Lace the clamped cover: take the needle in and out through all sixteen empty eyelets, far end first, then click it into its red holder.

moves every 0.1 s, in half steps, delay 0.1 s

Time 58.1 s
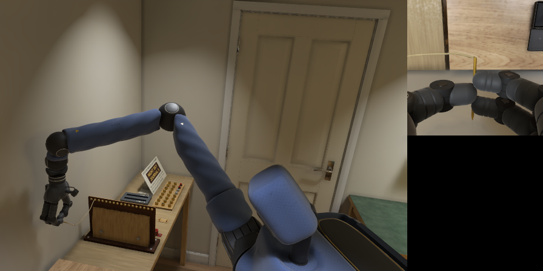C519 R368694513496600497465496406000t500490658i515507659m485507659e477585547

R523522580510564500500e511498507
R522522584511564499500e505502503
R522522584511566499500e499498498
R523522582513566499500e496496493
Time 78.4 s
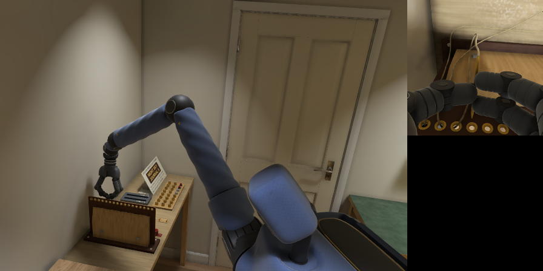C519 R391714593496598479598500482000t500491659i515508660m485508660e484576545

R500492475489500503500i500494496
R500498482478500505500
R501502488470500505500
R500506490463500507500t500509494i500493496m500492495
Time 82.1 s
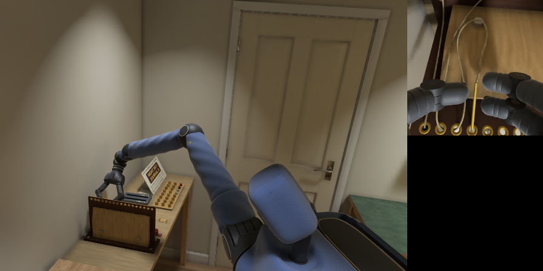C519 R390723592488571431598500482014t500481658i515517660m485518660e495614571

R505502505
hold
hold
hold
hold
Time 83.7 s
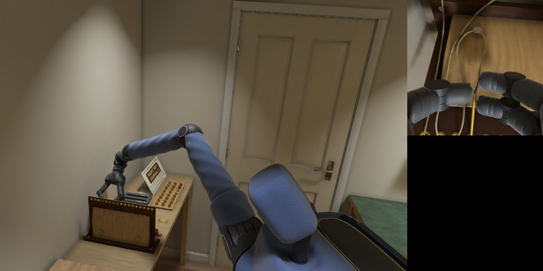C519 R391724593487572432598500482001t500487659i515511660m485511660e495614571

Rt500504500i500496500m500496500
Rt500499500i500499500m500499500
Rt500502498i500498499m500497498
Rt500503498i500498499m500496498
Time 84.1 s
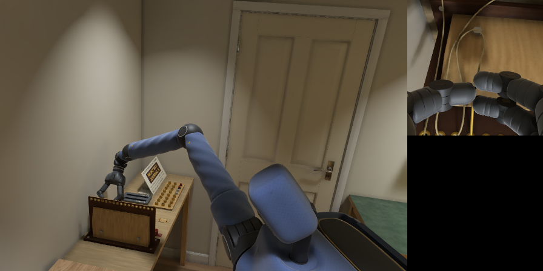C519 R391724593487572432598500482000t500489658i515507660m485508660e495614571

hold
R502494499
R503486503498500500500
R505478505494500500500
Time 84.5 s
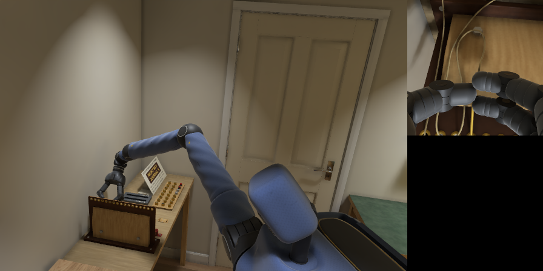C519 R391723593488572431598500482000t500490658i515506659m485507660e494614571

R503470497491500502500
R500466484489500503500t500502499i500499500
R499462473487500503500
R499464471487500503500
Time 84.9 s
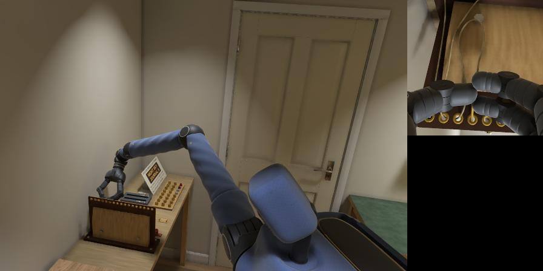C519 R390717591486566426598500482000t500490658i515506659m485508661e497616573

R498470468487500503500
R498476468487500503500
R500484475491500502500t500503499i500499499m500496497
R502490484
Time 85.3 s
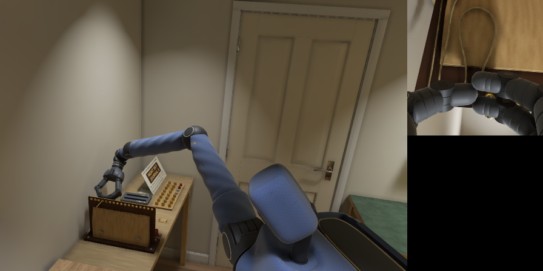C519 R389712585485560421598501482000t500491658i515506659m485508661e501617574

R502494490498500500500t500502499m500496498
Rt500500501i500500501m500497498
Rm500497499
hold
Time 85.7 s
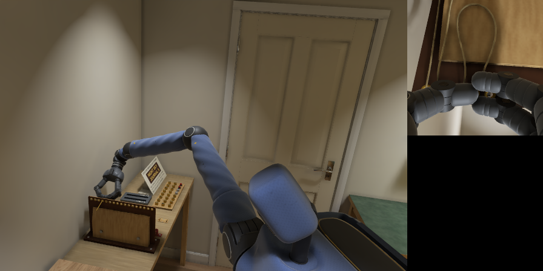C519 R389712584485559421598500482000t500491658i515506660m485507660e501617575

hold
Rt500501499i500499499
Rm500498499
Rm500499499
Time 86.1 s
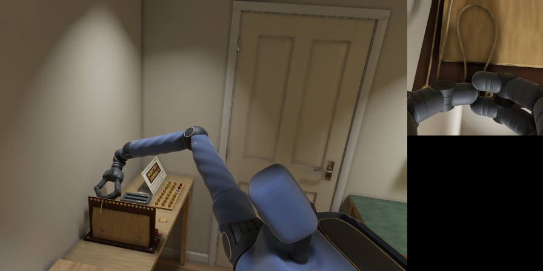C519 R389712584485559421598500482000t500491658i515506660m485506660e501618575

Rt500498500i500503500m500502500
Rt500493500i500508500m500508500
Rt500491501i500511501m500511501
Rm500509500
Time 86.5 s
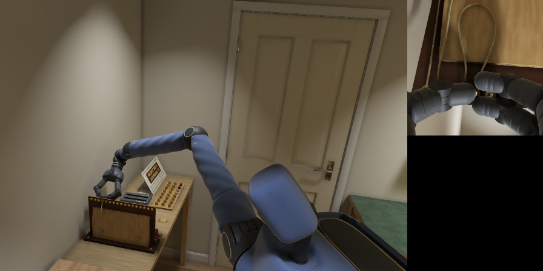C519 R389712584485559421598500482004t500486658i515512660m485512660e501618575

Rt500496500m500506500
R505496497i500502500
hold
hold
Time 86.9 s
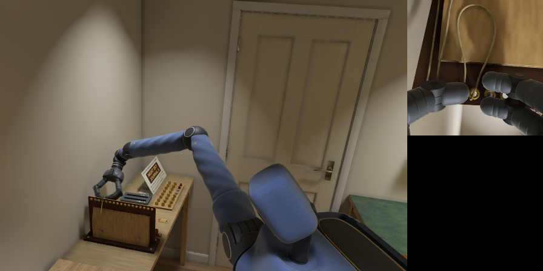C519 R389712584485559421598500482013t500482658i515517660m485517660e501618575

hold
R503494497502500500500
R502486499511500499500m500499500
R504478499521500497500
R504468499530500495500
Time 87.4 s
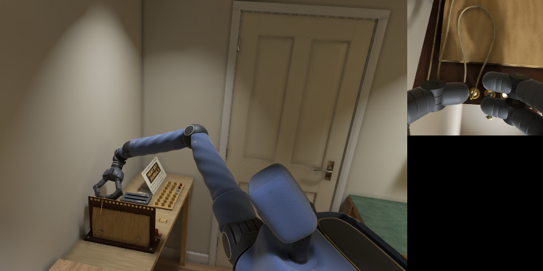C519 R389711585486565425598500482013t500482658i515517660m485517660e500611572

R504466499535500492500
R502468499537500493500
R501472496537500493500
R502480492539500493500
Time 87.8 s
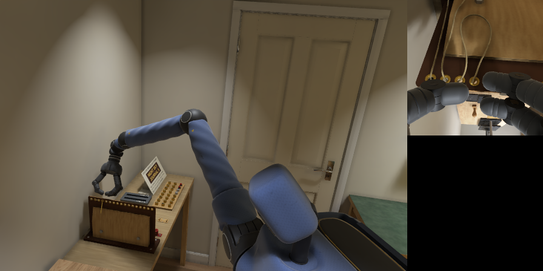C519 R389705585490583444598500482013t500481658i515517660m485517660e496590561

R501486488539500493500
R499486485537500493500
R500486484537500493500e459444434
R500488484539500493500
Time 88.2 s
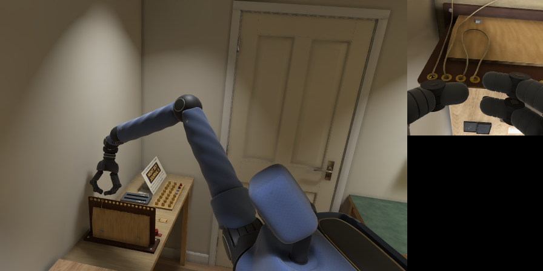C519 R389704584494594466598500482013t500481658i515517660m485517660e491577550

R500490484539500493500
R500490482537500493500
R499492481536500495500e454468435
R498494483536500495500e460480447
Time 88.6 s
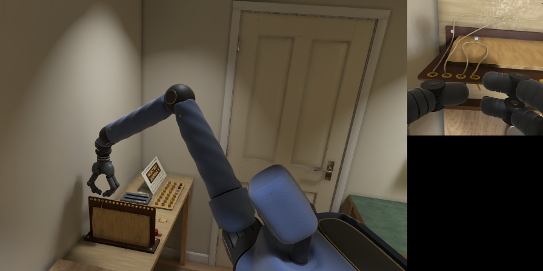C519 R389703581499600493598500482013t500481658i515517660m485517660e483564533

R500498482537500493500e458490453
R500500482537500493500e454494453
R499500479537500493500e451500455
R499500479537500493500e450508461
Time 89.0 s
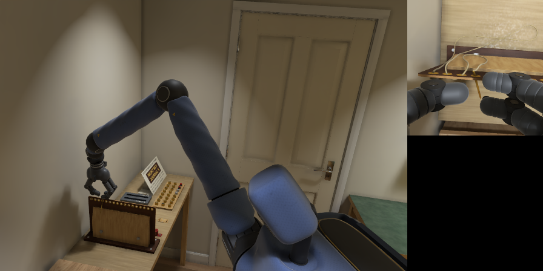C519 R388703578504597523598500482013t500481658i515517660m485517660e475558519

R499504479539500493500e446514462
R500512482539500493500e440522467
R502522484537500493500e432534469
R503534488537502493500e424548473
